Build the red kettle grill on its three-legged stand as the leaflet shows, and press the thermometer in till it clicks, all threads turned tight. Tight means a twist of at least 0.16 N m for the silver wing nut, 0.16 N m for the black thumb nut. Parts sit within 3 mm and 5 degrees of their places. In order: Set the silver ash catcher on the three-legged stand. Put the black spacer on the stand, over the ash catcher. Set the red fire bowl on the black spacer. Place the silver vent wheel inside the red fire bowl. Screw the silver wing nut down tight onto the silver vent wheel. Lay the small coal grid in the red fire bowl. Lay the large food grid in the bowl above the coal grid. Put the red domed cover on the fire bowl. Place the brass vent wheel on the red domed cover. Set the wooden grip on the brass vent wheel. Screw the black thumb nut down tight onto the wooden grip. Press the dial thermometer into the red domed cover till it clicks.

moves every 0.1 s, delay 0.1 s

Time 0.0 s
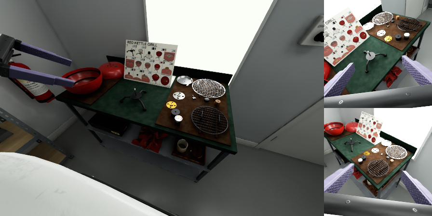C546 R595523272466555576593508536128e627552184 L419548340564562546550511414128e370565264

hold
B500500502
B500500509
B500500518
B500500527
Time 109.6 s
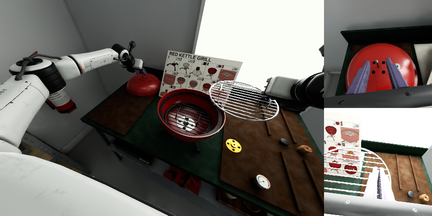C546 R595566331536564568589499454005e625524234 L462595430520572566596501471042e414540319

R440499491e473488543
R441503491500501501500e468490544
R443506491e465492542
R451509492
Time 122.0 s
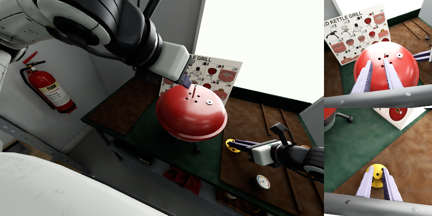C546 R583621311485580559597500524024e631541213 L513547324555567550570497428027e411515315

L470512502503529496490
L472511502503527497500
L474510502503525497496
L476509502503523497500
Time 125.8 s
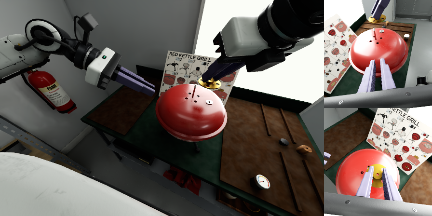C546 R533544326489580560598501517024e606499250 L491556325582557504505500400013e373537285

R484503507
R490503505
R495503503
R499504501e499498499
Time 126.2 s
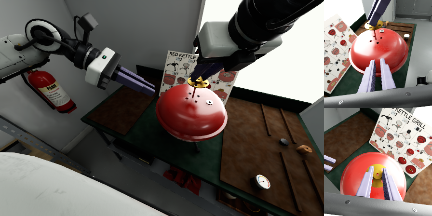C546 R527545329490580560598500517024e600498255 L491556325582557504505500400013e373537285

R500506500
R500506499
R500505499
R500504500
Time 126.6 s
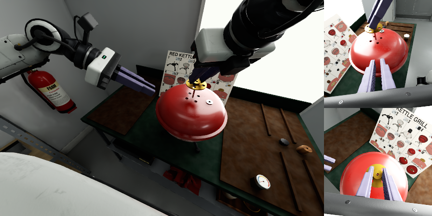C546 R526548329489579560598500517024e600498255 L491556325582557504505500400013e373537285

R500503500
hold
hold
hold
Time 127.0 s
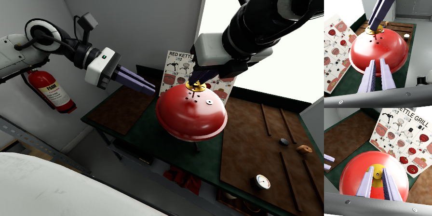C546 R526549329489580560598500517024e600498256 L491556325582557504505500400013e373537285

R500506500
R500513500
R501516500
R501515500
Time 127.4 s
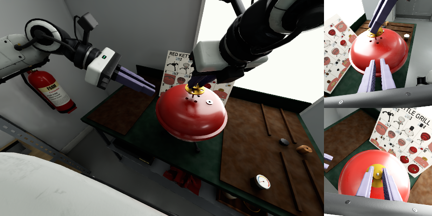C546 R526553329489580560598500517024e601499256 L491556325582557504505500400013e373537285

R500515500
R500516500
R500513500
R500508500
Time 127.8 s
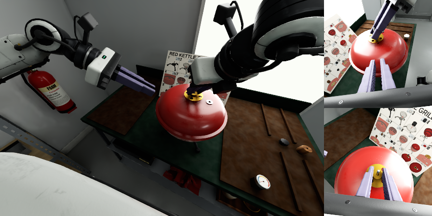C546 R526560329489579560598500517024e602503258 L491556325582557504505500400013e373537285

R500504500
R500502500500500500516
hold
hold
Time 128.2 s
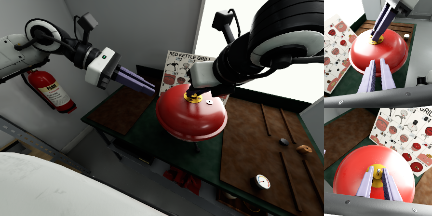C546 R526561329489579560598500517024e602503258 L491556325582557504505500400013e373537285

hold
R500498499
R501489496500501500500
R504478493
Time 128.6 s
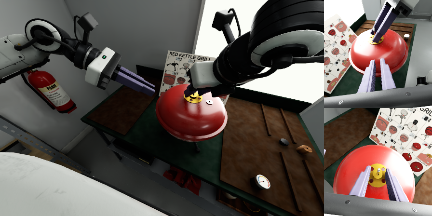C546 R526559328490579560599500517040e602503257 L491556325582557504505500400013e373537285

R510470489501503500500
R518468486501506500500e507484480
R529475486500507500500e514490475
R539486487500507500500e521500472
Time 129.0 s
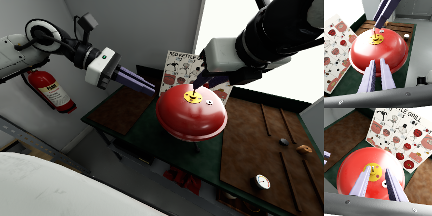C546 R535547323494579561600500510040e606498249 L491556325582557504505500400013e373537285

R549499488500508500500
R556509489500509500500
R558517490500509499500
R557521490500509499500
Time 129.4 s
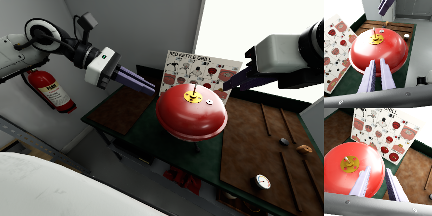C546 R555548318501578562600500499040e616502238 L491556325582557504505500400013e373537285

R555524491500510500500e522523466
R554526492500510500504e518523467
R553527492500509499500e516525468
R553529491500509499507e513525467
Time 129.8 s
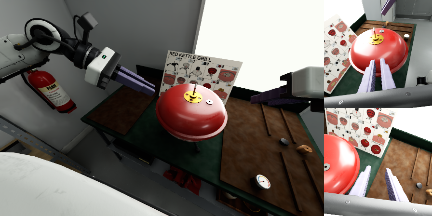C546 R579559315510578562599500484040e626513223 L491556325582557504505500400013e373537285

R553529491500509499500
R552530491500510500510
R551531492501510500500
R551531491501509499503
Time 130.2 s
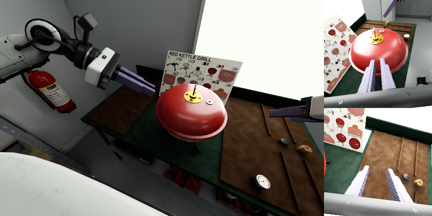C546 R606574310519578560595500469050e631527206 L491556325582557504505500400013e373537285

R551532490500509499500
R550532491500510500504
R550533491501510500500
R549534490501509499500
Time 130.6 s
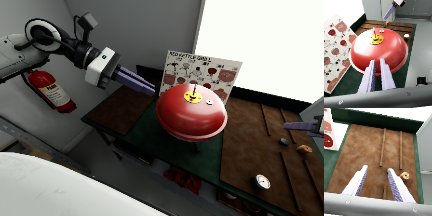C546 R628589306528577557590500456057e631534196 L491556325582557504505500400013e373537285

R548535489500509499500
R546534491500509500505
R539531493501508500500
R531528494501507499500
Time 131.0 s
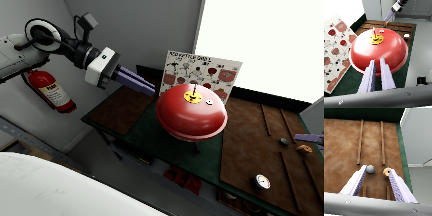C546 R648604302535577553583500444062e630537193 L491556325582557504505500400013e373537285

R521521496500505499500
R513513499500503500500
R506506500
Re501497502
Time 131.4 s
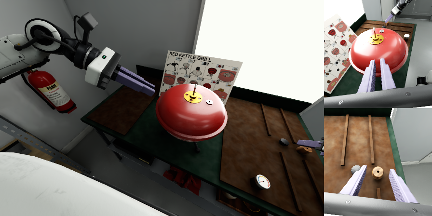C546 R655611301538577551580500440062e631538194 L491556325582557504505500400013e373537285

hold
hold
R501508502500500500494
R503514504500500500487
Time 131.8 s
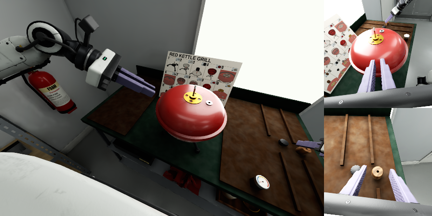C546 R655613302538577552580500440062e631538196 L491557325582557504505500400013e373537285

R504516504
R503515504500500500494
R502513503
R502509503
